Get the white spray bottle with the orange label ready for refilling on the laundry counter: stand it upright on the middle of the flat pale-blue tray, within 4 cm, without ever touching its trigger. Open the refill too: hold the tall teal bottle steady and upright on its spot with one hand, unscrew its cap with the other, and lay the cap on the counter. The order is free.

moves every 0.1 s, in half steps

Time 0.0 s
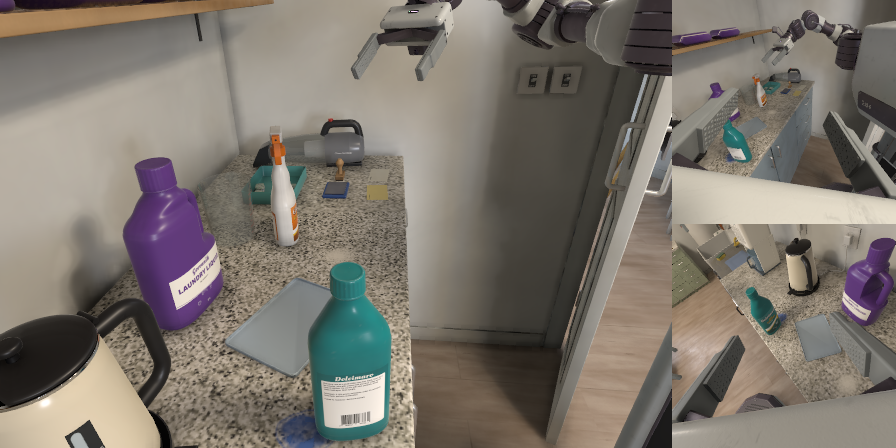C529 R517530423451550428419505558104e608517494 L586508301465511593589535529104e674526234

R503498499 L504498500
R497500494498504499500 L494510508502494501500
R488502485497512494497 L476530519504486500497
R475506474492522489500 L456554533508476497500
R464508465490532485500 L440570541511468497500
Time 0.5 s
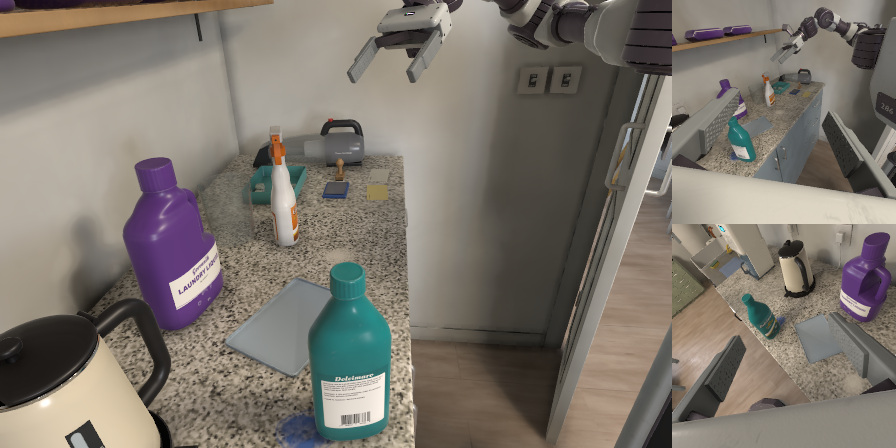C529 R514531420447550432425511566101e605517494 L580515306455508589585534540101e674531234

R457510462488536485500 L433580546511462497500
R457510462489536483496 L430584547511460497497
R458510460489536483500 L431586550511460497500
R460510461488536485500 L432584548513460498500
R460510461488536485500 L433586546513458498500
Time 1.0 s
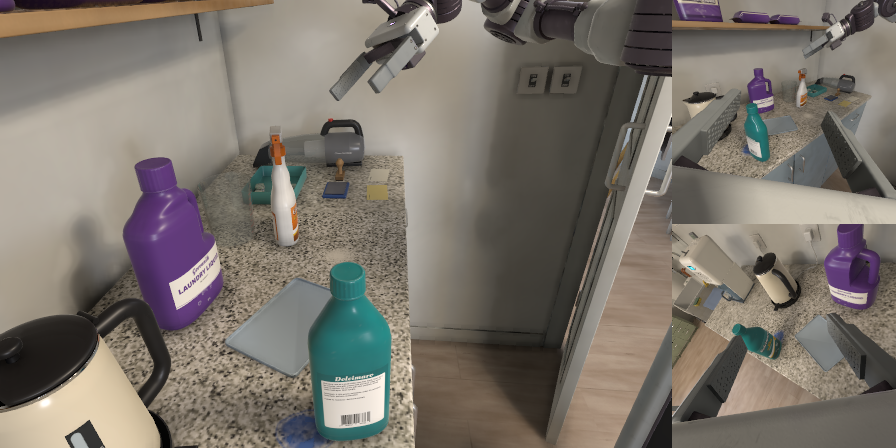C529 R502534410435552445451527583097e592514492 L562536317429502571569526568098e669549240

R461512462489536483497 L432586543511458497496
R462510460489536483500 L434586544511460497500
R461512459489538483500 L434586544511460497500
R461512462488538485500 L434588544511460497500
R464512461489536483496 L434588544511458497497
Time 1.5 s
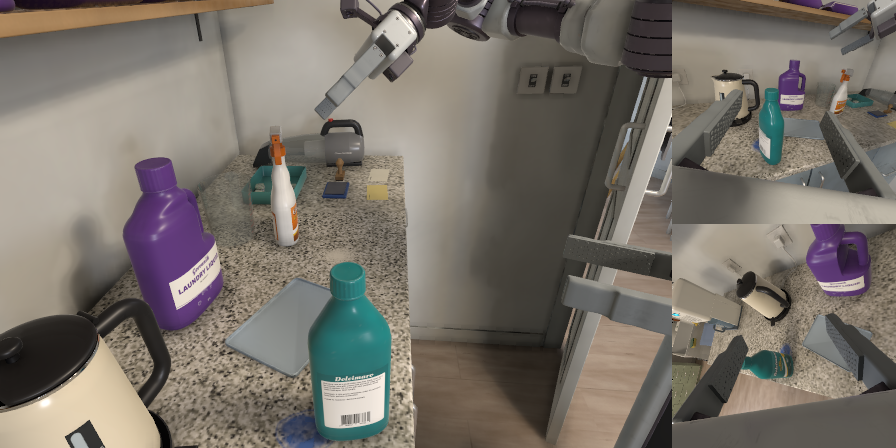C529 R492537400429558460483541590093e569510483 L545557327410499544543518588093e659576258

R473508470491530486500 L447572536510466498500e480594616
R483504480495520493500 L469546524507478499500e489558580
R495502488497512496500 L485524510503486499500
R500500491497508496500 L492516507503490499500
R500500491497508496500 L492518507503492499500
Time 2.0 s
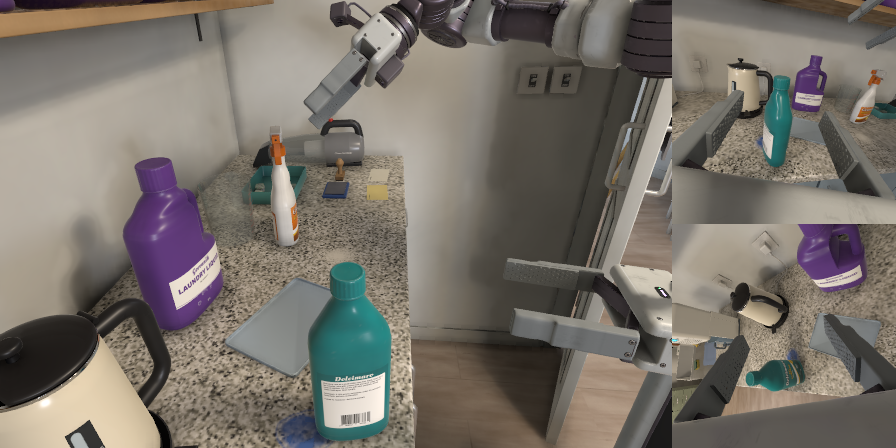C529 R488538396428561468499546589090e555512473 L537566332404498529529513595091e656590277

R497502492497508496500 L488518510503492499500
R496502491497506496500 L488518510503492499500
R495502488497506496500e479500480 L488516510503490499500
R497502489499506497500e485482485 L491516509503490499500e498510526
R497500489497510496497e486470484 L488520510503490499497e492518545
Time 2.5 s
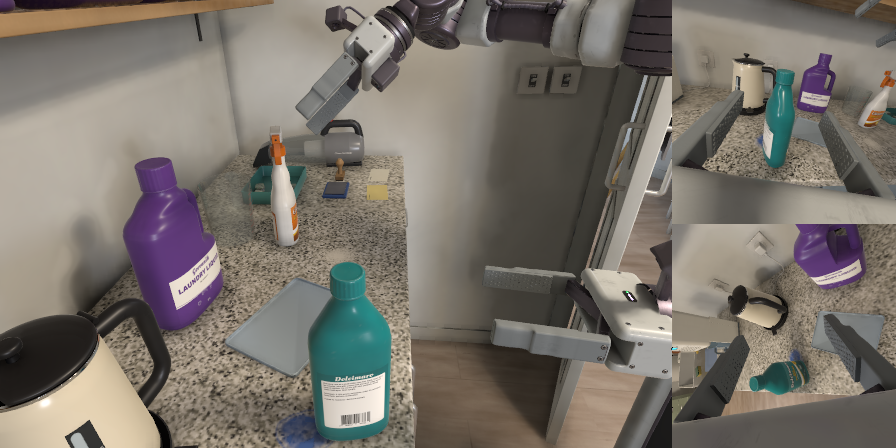C529 R487540394428563470504547588090e550512469 L534570334403498523523511597091e655594286

R491502482495520493500e477446470 L472542519505480498500e487534586
R481508472491532486496e463420446 L451568533510470498500e461528604
R473508470490544481500e453396426 L440584545511462497500e432506600
R469508473488548480500e455390418 L440584541510462498500e422492592
R481504481493534487500 L465554524507474499500e430484551
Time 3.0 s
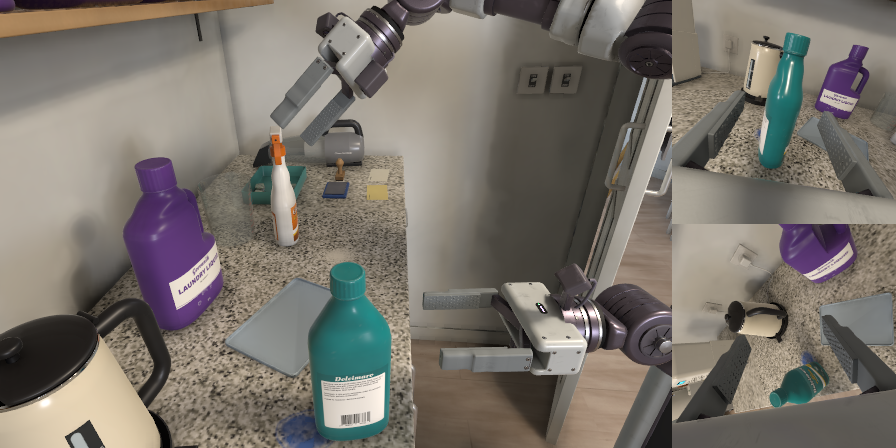C529 R481542387430569483531552580086e543496457 L521588342400499497497503600088e645598306

L489520508503488499500e443474497
Le446466460
L506496501e444460457
Le443458459
Le442454465
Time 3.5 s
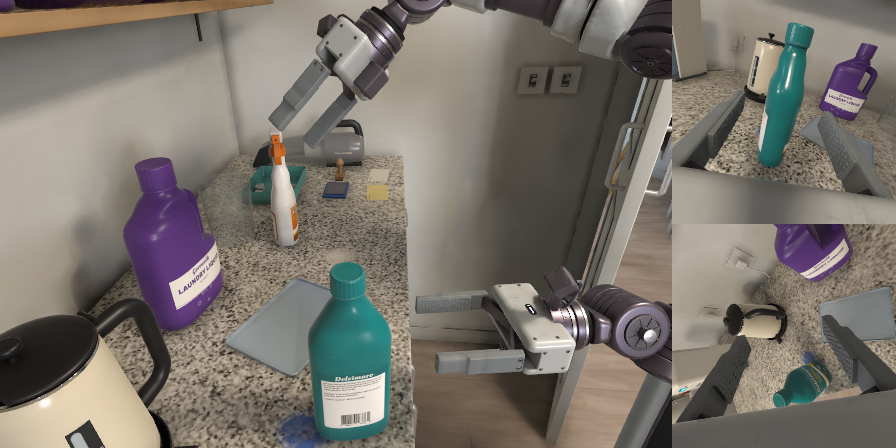C529 R482542387430570484534552579086e542493455 L521589343400499495495502600088e632590300

Le442452472
R502500496498502499500 L497502501500498500497e446456487
R501504485495514493500e490468468 L487520511503490499500e460480533
R496508473491528486497e482440439 L481532519505484498500
R494510465490534484500e478430421 L485526515
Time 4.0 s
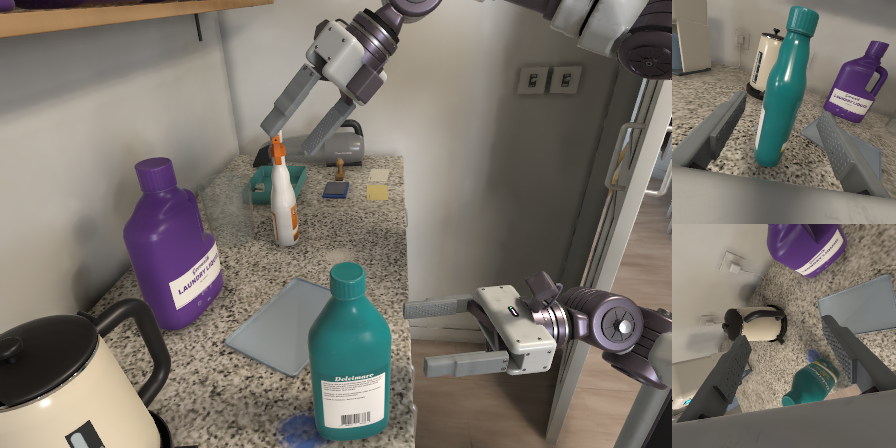C529 R480544383433573489546552572083e540488449 L517593345401500488488500599085e622584302

R496512464489536483496e482438418 L495512504501494498500
R499512463489536483500e483452421 L504500497500498500500
R502512465488538485500e484466424
R506512467488536485500
R509512466489536483496e488478428
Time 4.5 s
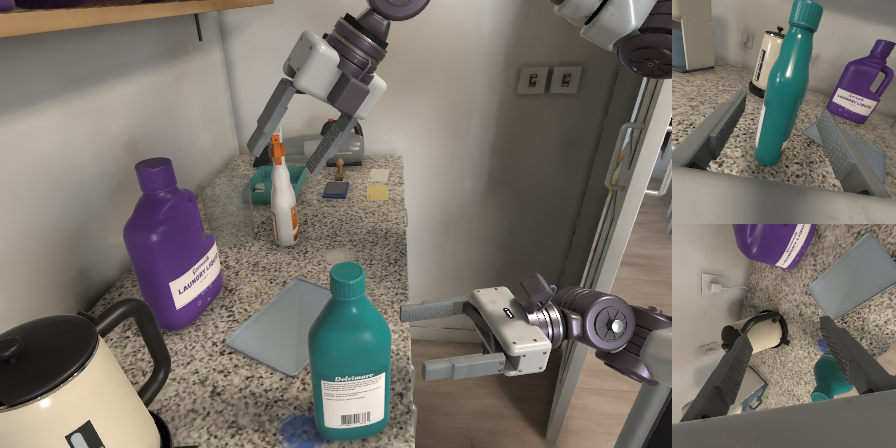C529 R480547375441581500570550551081e537476430 L517594345401500487487500599085e622584305

R511512465489536483500e490482429 L501498503
R514510464489536483500e491486432 L502498501
R517512464489536483500e496484435
R519510465489536483496e499484438
R522512466488536485500e498494444
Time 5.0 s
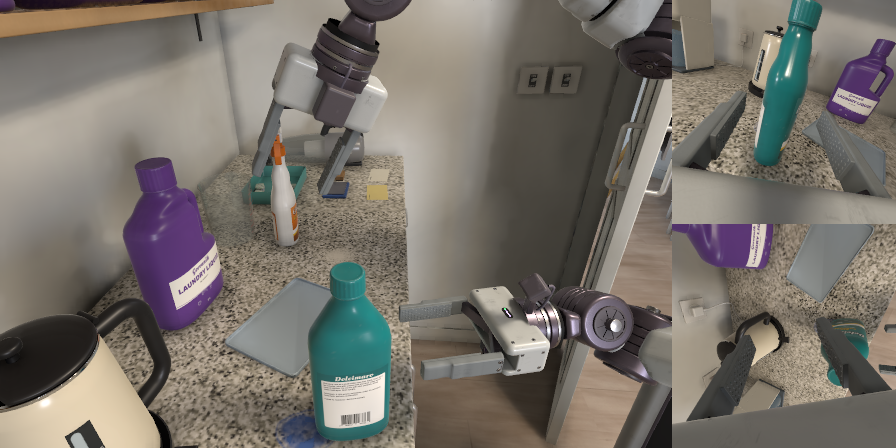C529 R483551366457590509589541519073e536471414 L517594345401500487487500599085e622584306

R525510466488536485500e496498448
R527512467488534485500e496502451
R528510465489534483496
R529512466487536482500e495508454
R528510463487536482500e499500454
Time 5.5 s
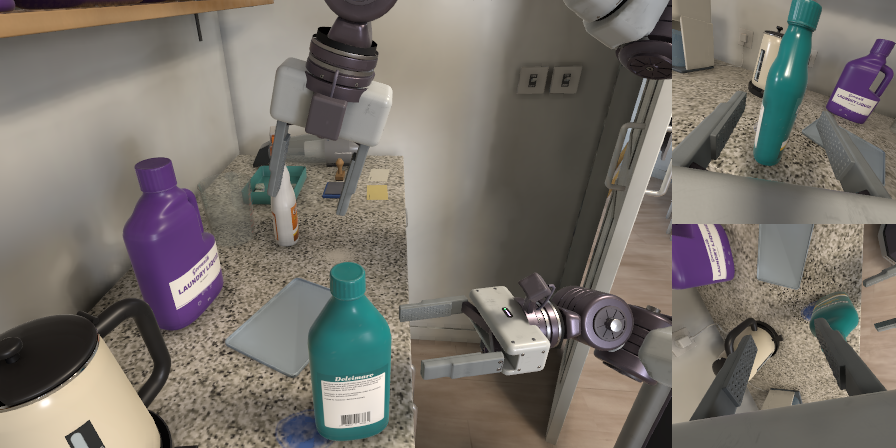C529 R489554358474596510595528487069e535471403 L517594345401500487487500599085e622584306

R530512464489536483500e499504459
R530510464488536485497e495512461
R529510461488536485500
R528510463489536483500
R528510463489534483500e496512469
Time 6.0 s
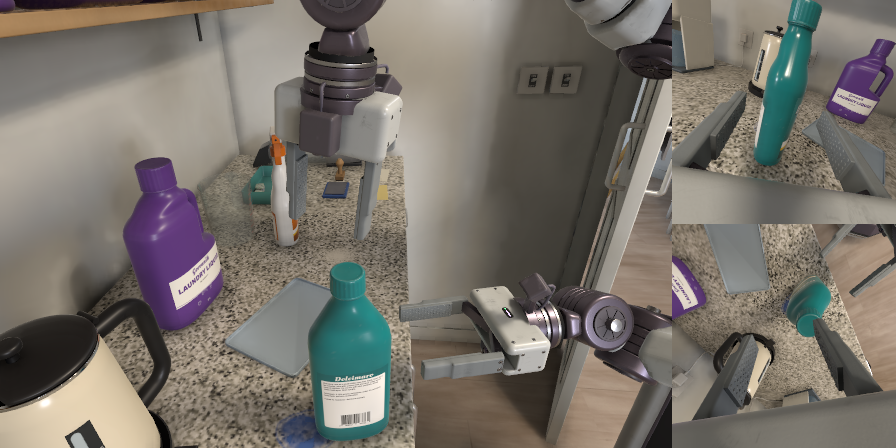C529 R495557349490599506589511456066e535474395 L517594345401500487487500599085e622584306

R528510463488534485497e498508474
R524508467489530487500
R520504474492524489500
R512502486495512493500
hold
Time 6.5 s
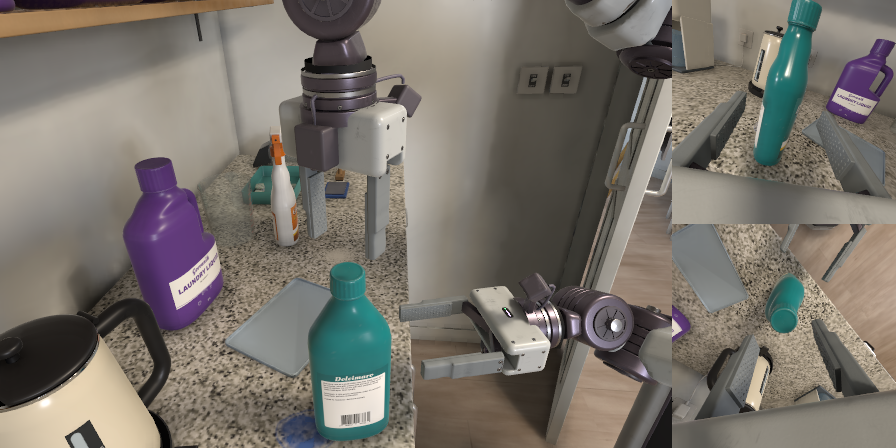C529 R499559343500600500579500439063e534475392 L517594345401500487487500599085e622584306

hold
hold
hold
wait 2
R509496500 L505496498
hold
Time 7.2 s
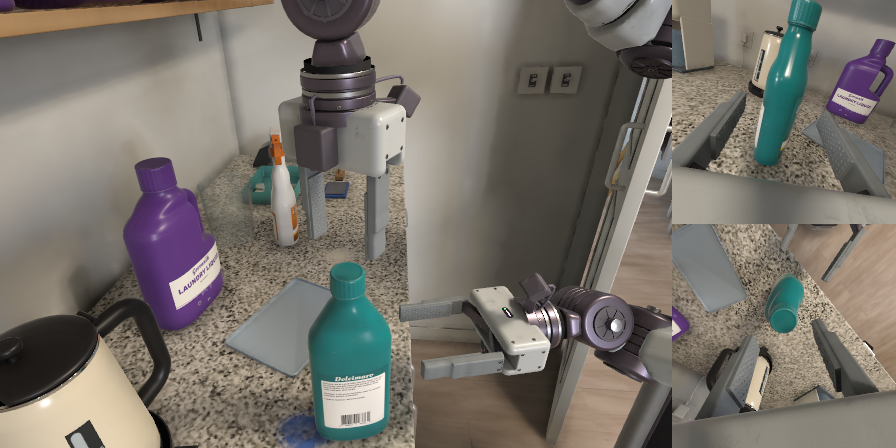C529 R499559343501600500580500439063e534476392 L517594345401500487487500599085e622584306

hold
hold
R504500500500490500500 L488498498
R504502500500480500500 L470498498
R503506499500470500500 L453496495
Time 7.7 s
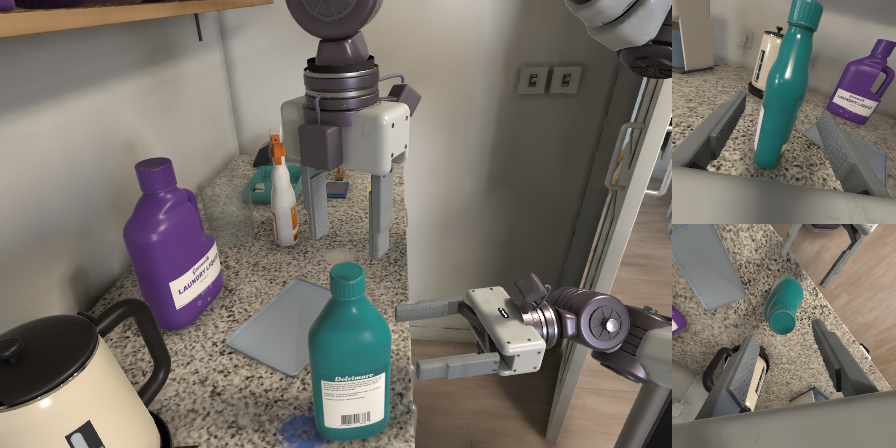C529 R500559343501600500583499444063e534475392 L515594345401500487487500599085e620584306

R503508499500464500500 L445498494
R504508502500460500500 L439498491
R504508500500458500500 L441498492
R504508500499460502500 L449498494
R504508500499460502500 L462498496e476478517
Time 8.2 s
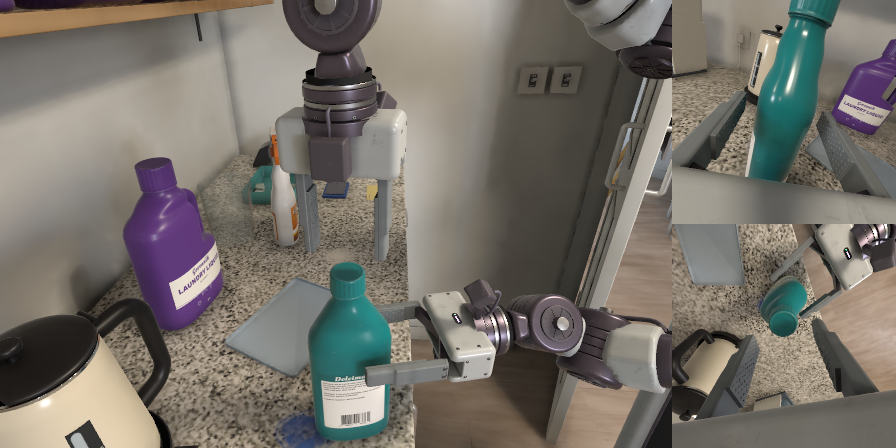C529 R499562343501600500597499474063e534476392 L500594343401500487487500599085e615579311

R504506500500460500500e505496491 L480496496e480482508
R504506500500458500500
R505508498500460500500
R504508500500460500500e493514496
R504508502500460500500e494514495
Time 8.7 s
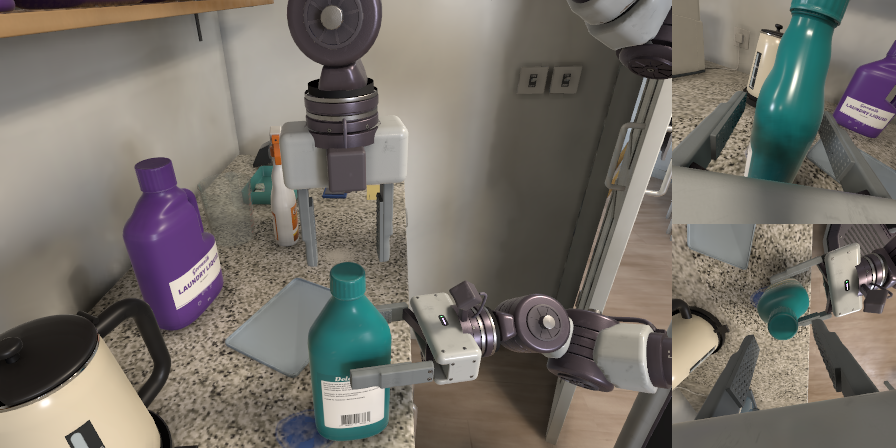C529 R500564343501600500600499509063e534475392 L497594342401500487487500599085e612577312

R504510502500460500500e496512495
R504510500499460502500e495512493
R504506497499460502500e494514495
R503506499500460500500
R504508500500458500500
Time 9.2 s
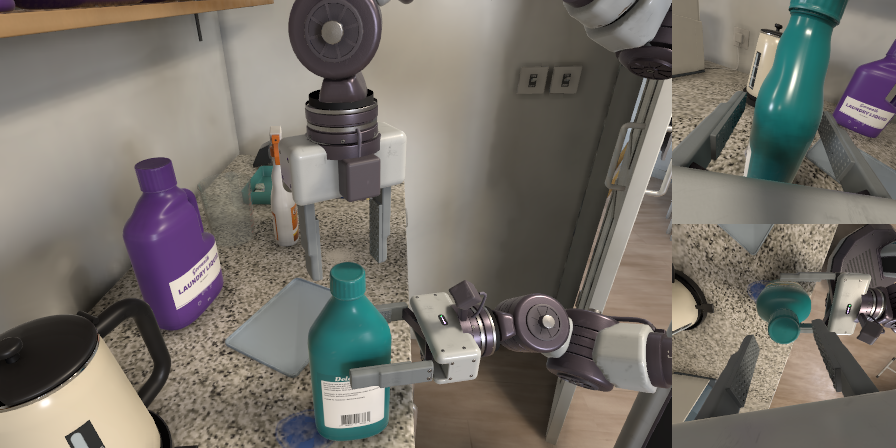C529 R499566343500600500591500542063e533477392 L497594343401500487487500599085e612577312

R504510500500460500500e495512493
R504508500500460500500e493516496
R504508502500460500500e494514495
R504508502499458502500
R504508500499458502500
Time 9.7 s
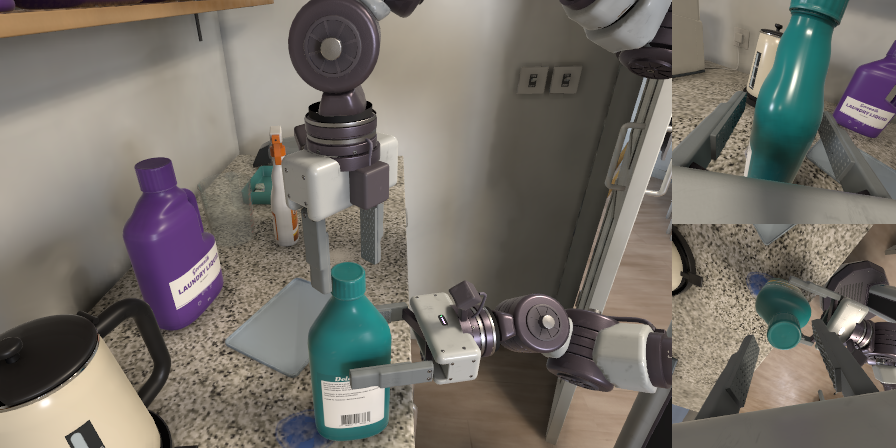C529 R499569343500600500571500570063e532479393 L497594343401500487487500599085e612577312

R503506499500460500500
R504506500500460500500e494516490
R504508500500460500500
R504510500500460500500
R503508499500460500500e497510494
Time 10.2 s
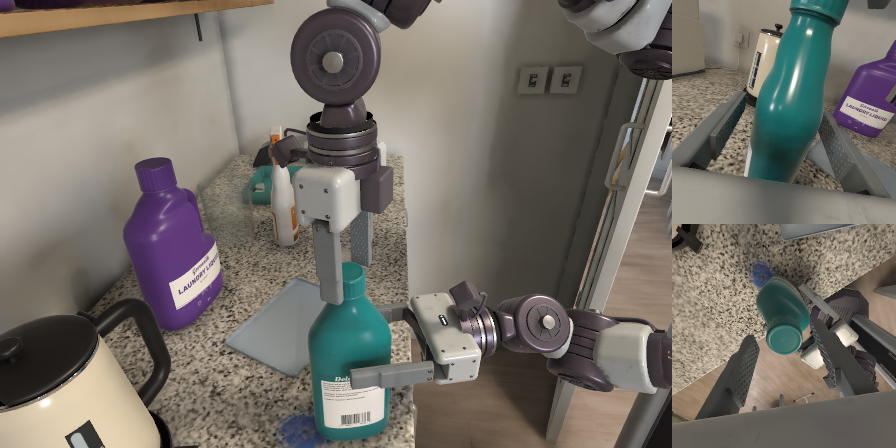C529 R499571343500600500543500590063e532480392 L497594343401500487487500599085e612577312

R503506499499464502500e492516494
R504504500499474502500
R504502502500486500500
R504500500500494500500
hold
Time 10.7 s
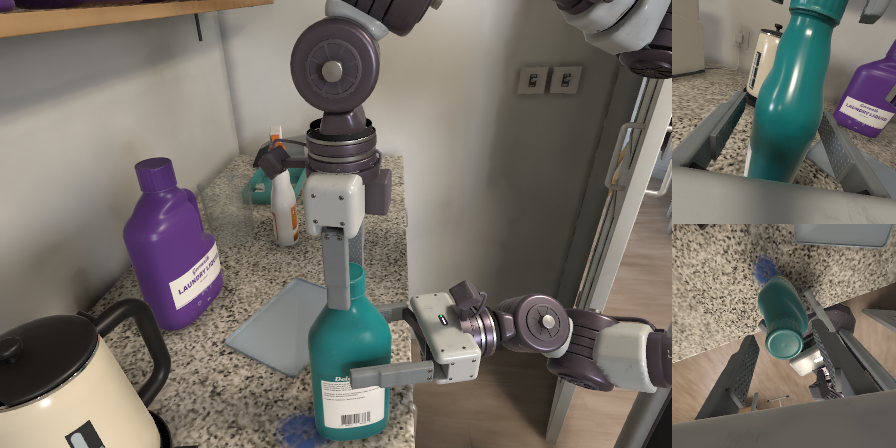C529 R499573343500600500524500597063e531482393 L497594343401500487487500599085e612577312

L504498500500500500460
L504498500500500500460
L504498500500500500460
L503496499500500500460
L503496499500500500460
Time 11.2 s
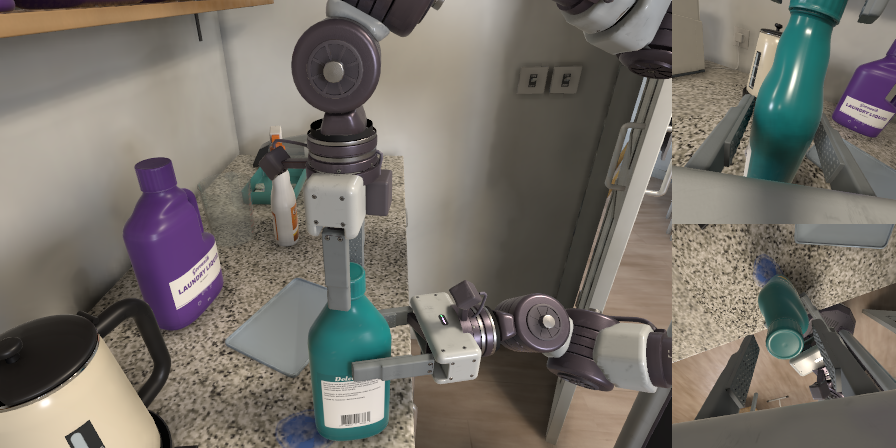C529 R499573343500600500524500597063e531482393 L497594343401500487487500599062e612577312

L503496499500500500460
L504496497500500500490
L504496497500500500490
L504496497500500500490
hold
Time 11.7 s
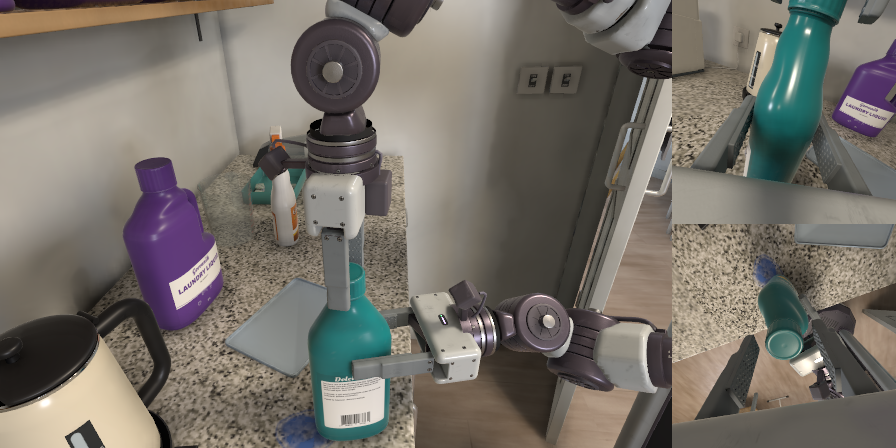C529 R499573343500600500524500597063e531482393 L497594343401501487487500599061e612577312

hold
hold
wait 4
R507498499502514501494
R507498499502528501500
R507498499500536500500
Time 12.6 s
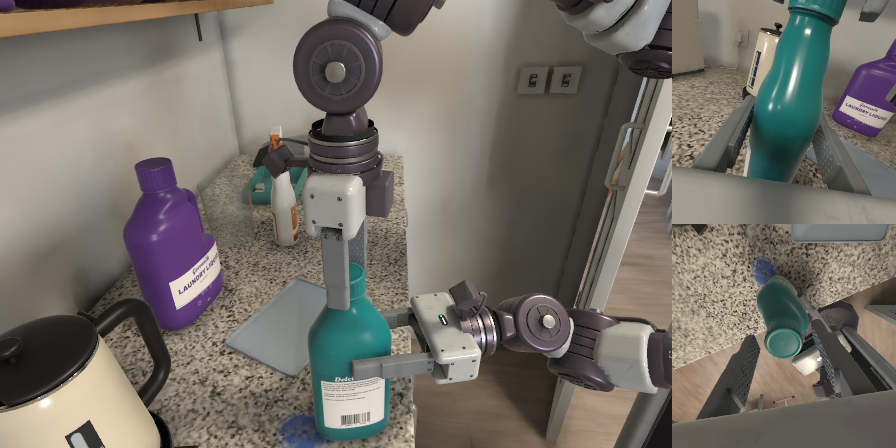C529 R500573343500600500532500595058e531482393 L497594343401501487487500599061e612577311

R504498500500540500500
R504496500500550500500
R504498500500564500500
R505498498500578500500
R504498500500592500500e498508495
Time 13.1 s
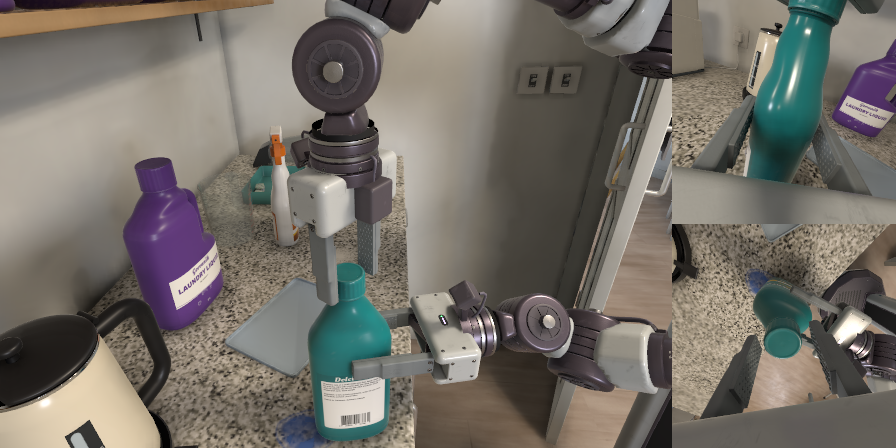C529 R500573343500600500572500569057e529485394 L497594343401501487487500599061e612577311

R504498500500600500500
R506498501500602500500e499504493
R506498501502600501500e500500491
R505496498502600501500
R505498498500600500500e500502491
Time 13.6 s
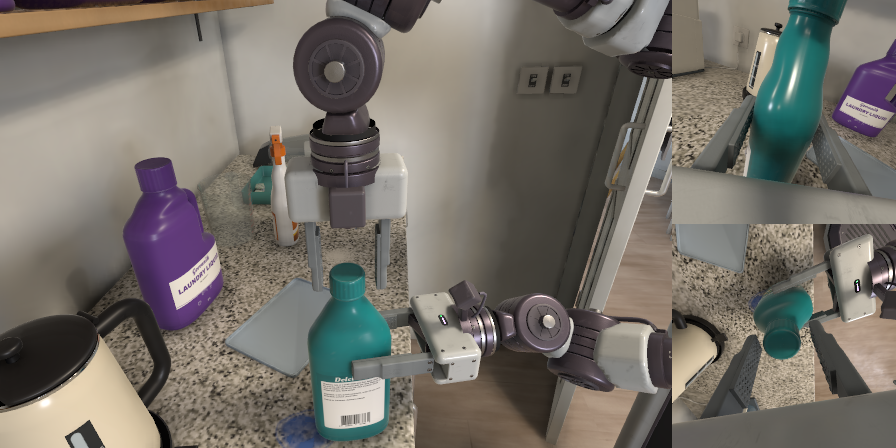C529 R500572343500600500600500492057e529485393 L497594343401501487487500599061e612577311

R504500500500598500500
R504498502500586500500e498506495
R504496500500568500500e499502493
R504498500500540500500
hold
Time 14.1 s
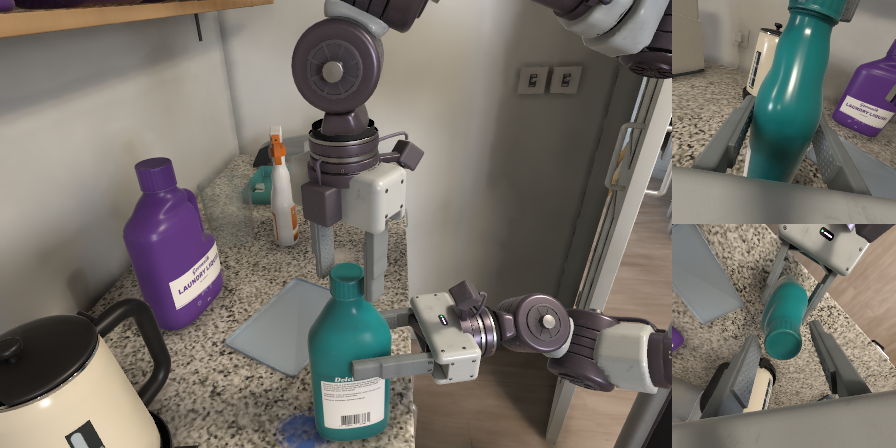C529 R500573343500600500576500435057e529485394 L497594343401501487487500599061e612577311

hold
R504498500500500500460
R504498500500500500460
R504498500500500500460
R504496500500500500460
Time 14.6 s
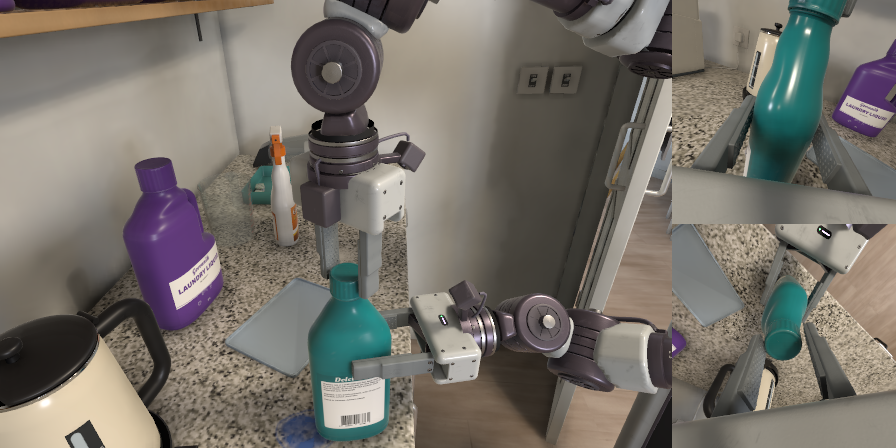C529 R500573343501600500574500432040e529485394 L497594343401501487487500599061e612577311

R505496498500500500460
R505496498
hold
hold
R504496500499498502500
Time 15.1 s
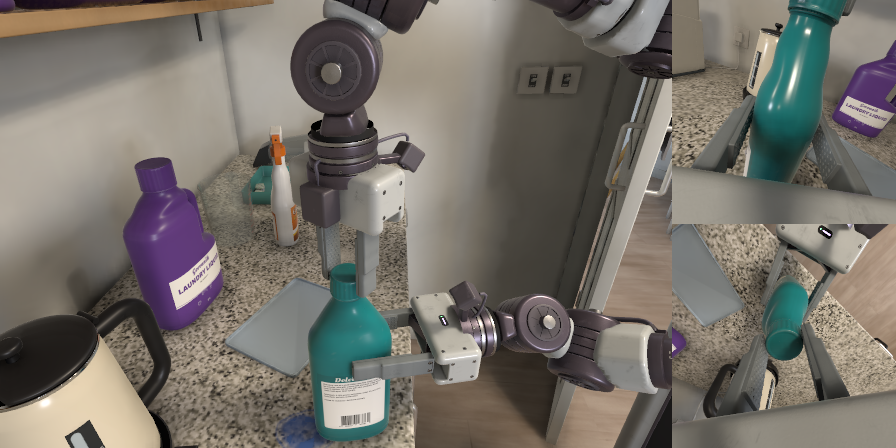C529 R500573343501600500574500432038e529485393 L497594342401500487487500599061e612577311

R504496500499486502500
R504496500500470500500
R506496501500450500500
R506496501500432500500
R506496501499414502500e507484490
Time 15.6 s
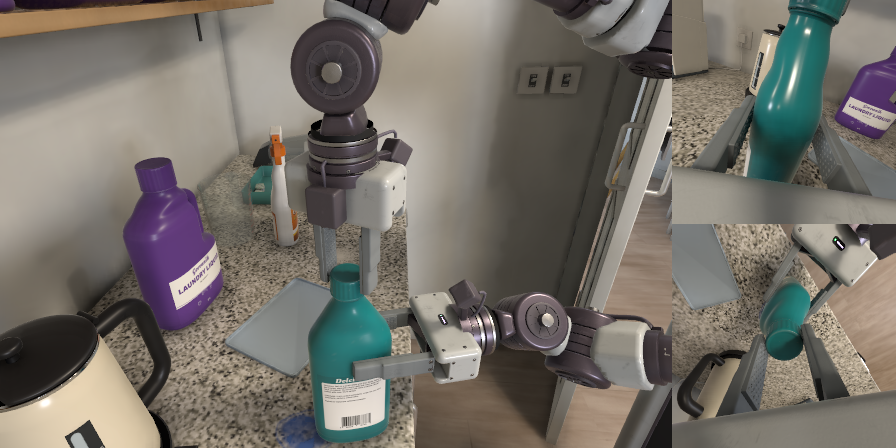C529 R500573343501600500589499455038e530484394 L497594342401500485485501599061e612577313

R505496498500402500500
R507496499500398500500
R505496498500398500500e502498492
R507498499498398499500
R507498499498398499500e498506495 L504496502500500500500
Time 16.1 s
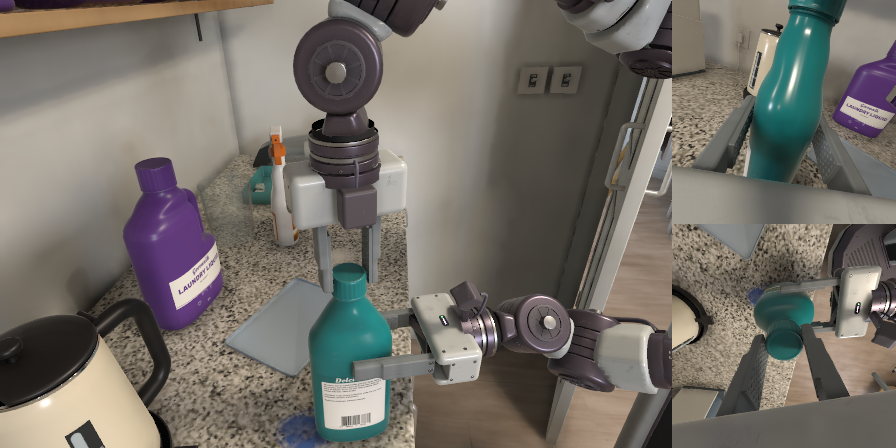C529 R499573343500600501593500536038e531481392 L497594342401500487487500599061e612577312

R507498499498398499500
R507498499500396500500e498508495
R507498499498398499500
R507498499498396499500e496510495
R507498499499398497500 L502496501
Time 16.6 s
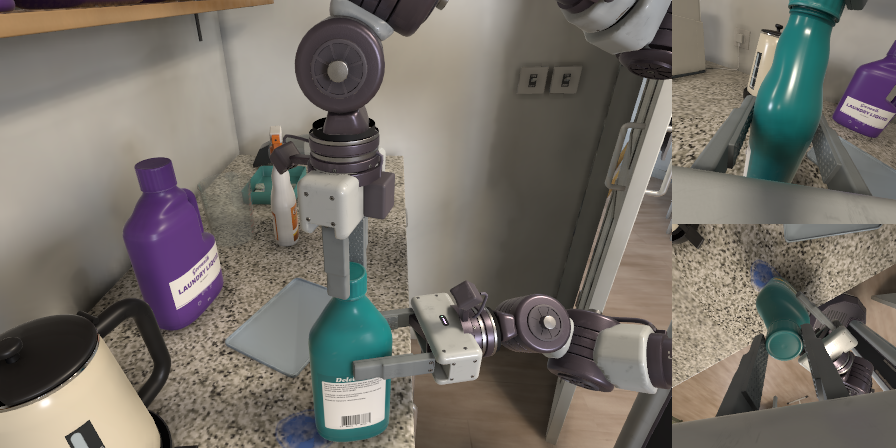C529 R499572343499600500532500595038e531481393 L497594342401500487487501599061e612577312

R507498499499398497500e497508492
R507498499499398497500
R507500499498398499500e497508496
R509500500498398499500e496508498
R509500500501398498500e496512495
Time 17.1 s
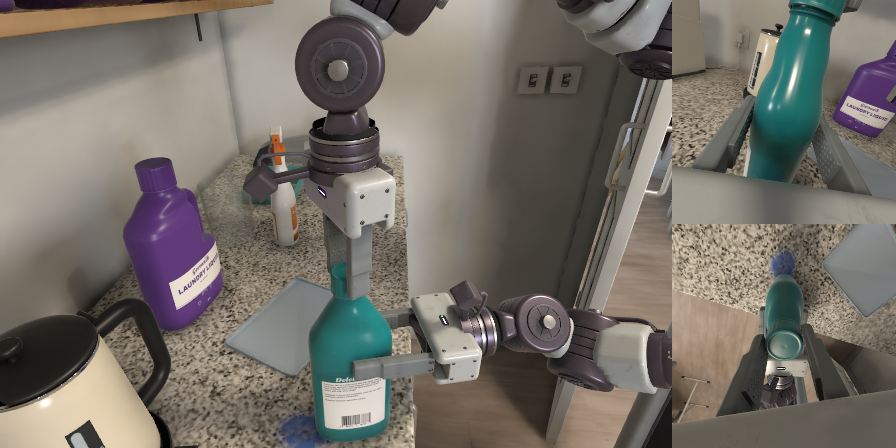C529 R499572343499600500457500590038e531481393 L497594342401500487487501599061e612577312

R506500501501398498500e497508494
R506500501501398498500
R506500501501398498500e500504491
R508500502501398498500
R506500501501396498500e497512496
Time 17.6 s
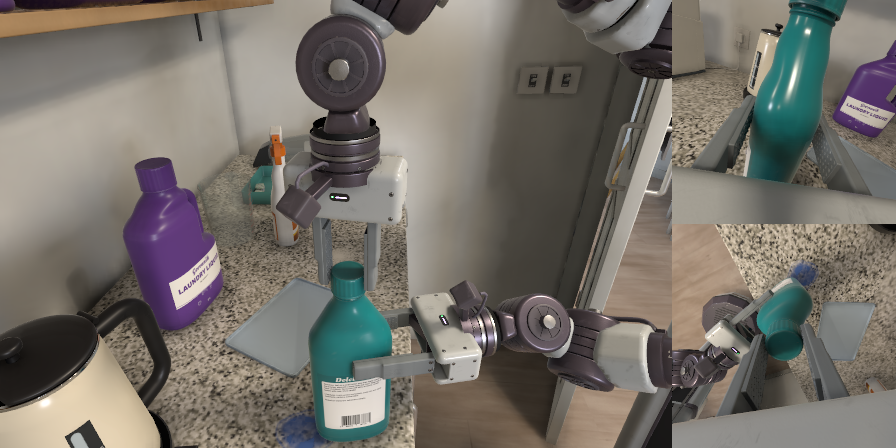C529 R499572342499600500402499518038e531481393 L497594343401500487487501599061e612577312

R506500501501396498500
R506500501501398498500e496512495
R506502501500398500500
R505502503500400500500
R505502503501400498500e502502492
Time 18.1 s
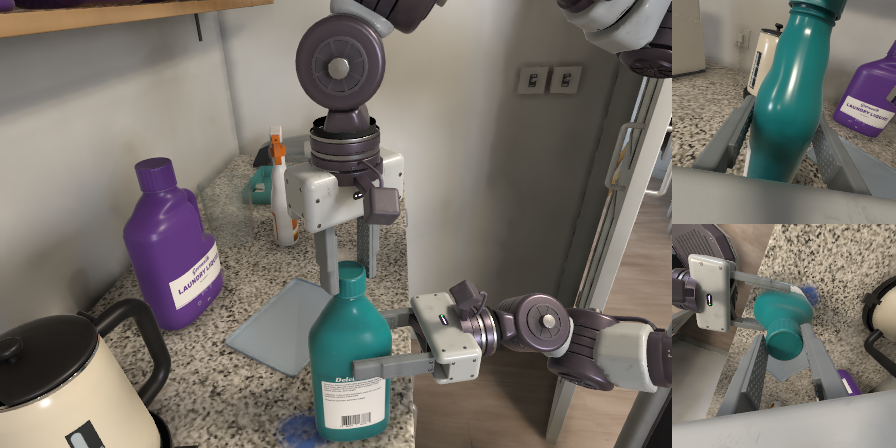C529 R500572343499600499423499437038e531481393 L497594343401500486486501599061e612577312

R506502501501412498500
R504502500501432498500
R504502500500460500500
R504500500500484500500
R504496502
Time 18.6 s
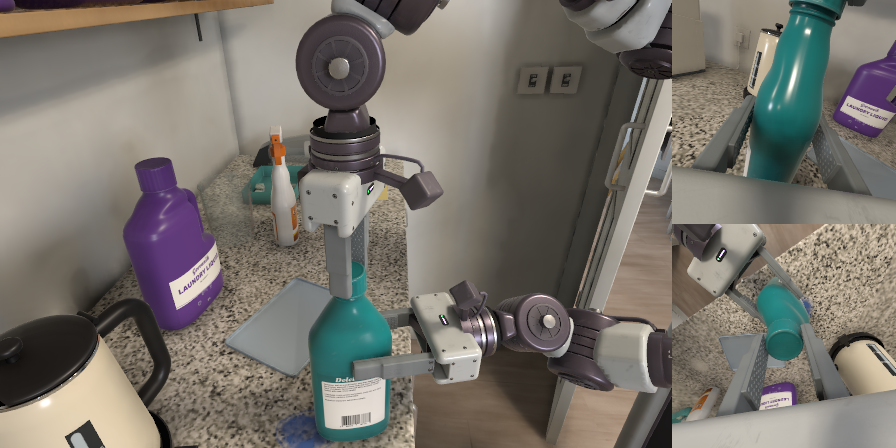C529 R500572343500600500462500407038e532480393 L497594343401500486486500599061e612577312

R504488502
R504482500
R504482500
R504488500
hold
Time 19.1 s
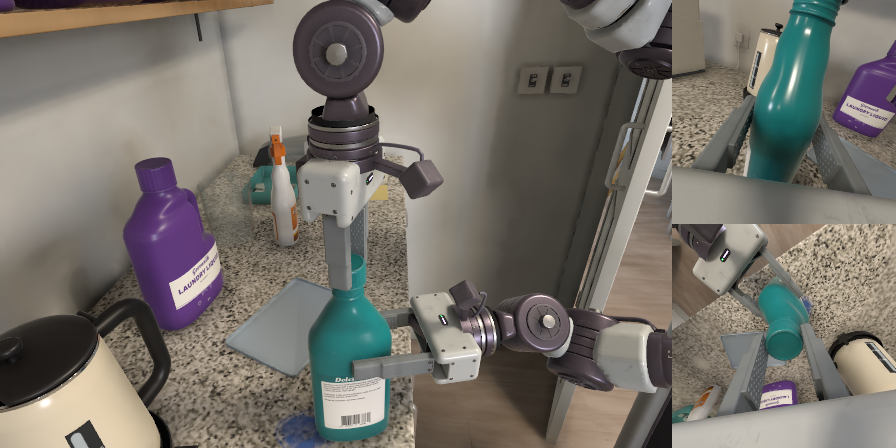C529 R500569343500600500462500408038e533478393 L497594343401500487487500599061e612577312

hold
hold
R504484500
R504470500
R504464500
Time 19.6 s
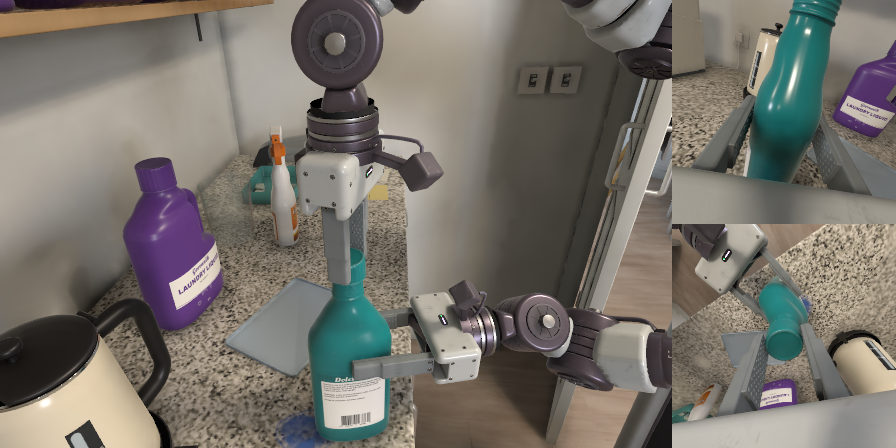C529 R500567343500600500462500408038e533477393 L497594343401501487487500599061e612577312

R507472504
R515482524
R525490547500502500500 L504496500500500500530
R538494579500504500500
R546494597500506500500
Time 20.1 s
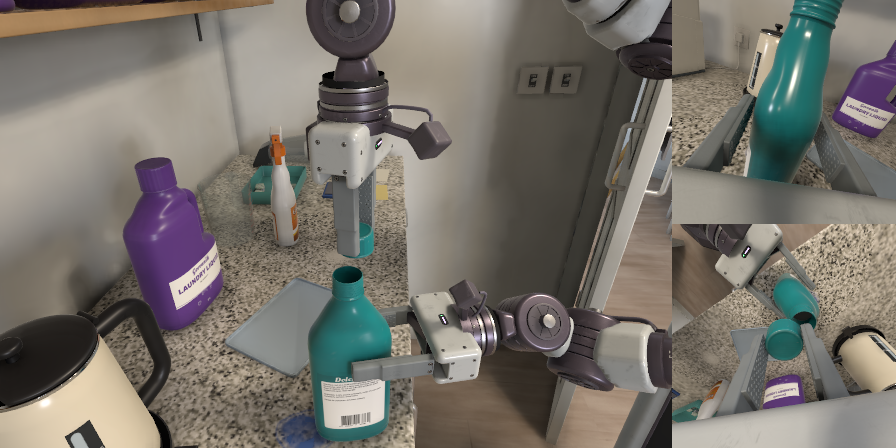C529 R503563351500600500461500408038e534474402 L497594343401501487487500599071e612577312

R550496607500506500500 L504498500
R551496606501506498500
R550498603501506498500
R547504599501506498500
R539528593501506498500
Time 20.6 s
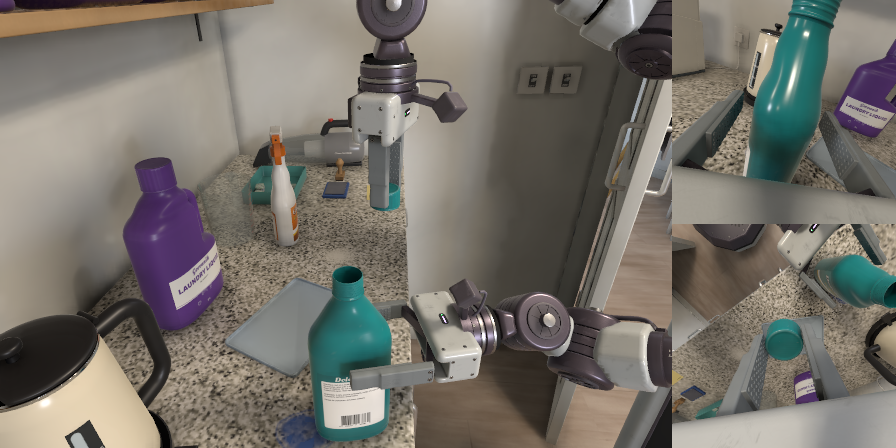C529 R514563377500600499456499410038e537476431 L497594343401501487487500599091e612577311

R530556581503508499500 L504498500
R516586556503508499500e495552540 L518498500
R503602529e483560516 L535498502
R496610512500504500500e475568500 L554498504
R495612506499504502500e474582502 L567496506
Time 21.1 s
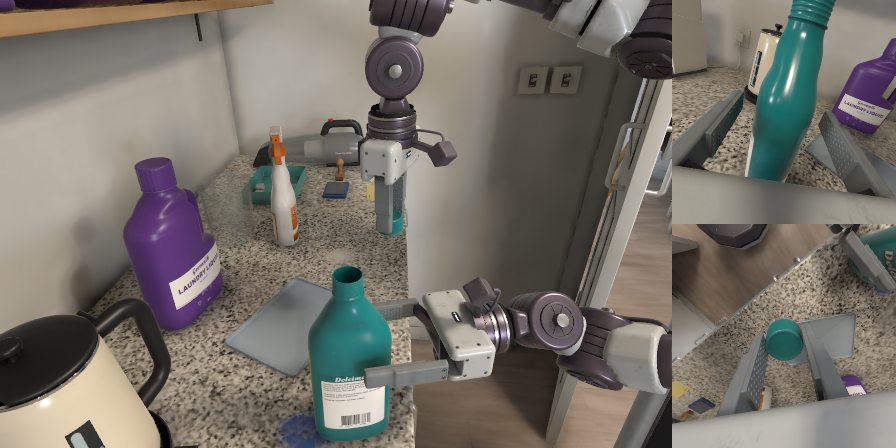C529 R516581389501600500452500412038e535490441 L501594343401501487487501599091e614579308

R492610507499506502500e477582497 L578496507
R491610509499506502500e480584496 L586490509
R491610509499506502500e483582493 L593482508
R489610508e487576491 L596476503e539528482
R491604504499504502500e489570487 L586478500e548536491
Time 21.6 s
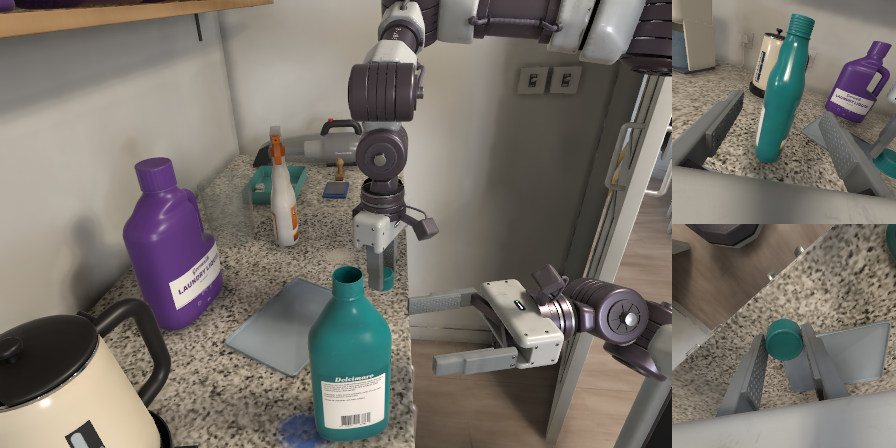C529 R514611391501600500448501415038e530509440 L522591345401501487487501599091e622584302

R492594503e490556484 L571480499e548536498
R497572501 L544486498e532522503
R499550502 L519492499
R501532498
R501522498
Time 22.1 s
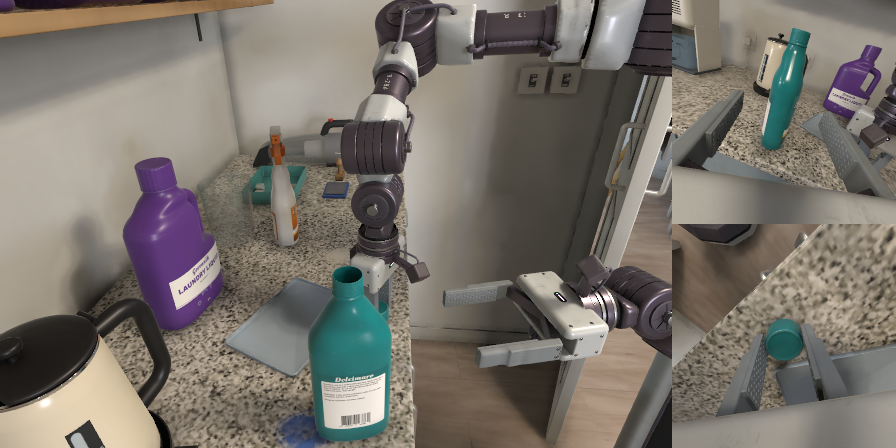C529 R512628392501600500447501415038e529518436 L532589345401501487487501599091e629589302

R501510498
hold
hold
hold
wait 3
L504498502
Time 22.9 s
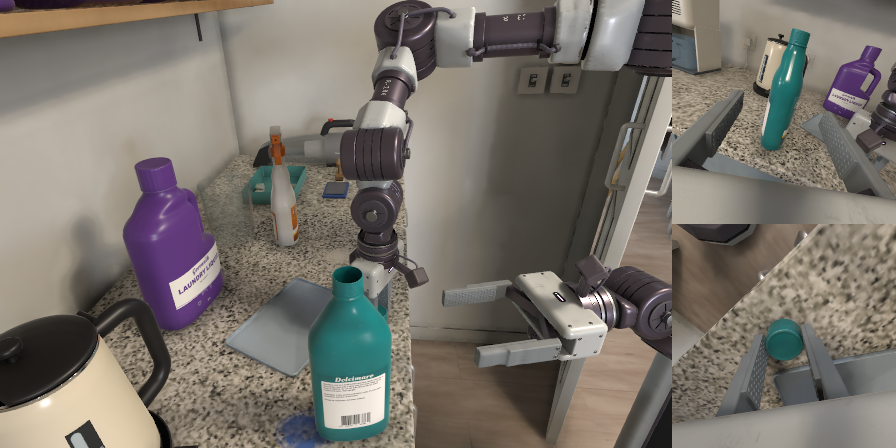C529 R512630392500600500447500415038e529519436 L532589345401501487487500599091e629589302

hold
R501498498
hold
hold
hold
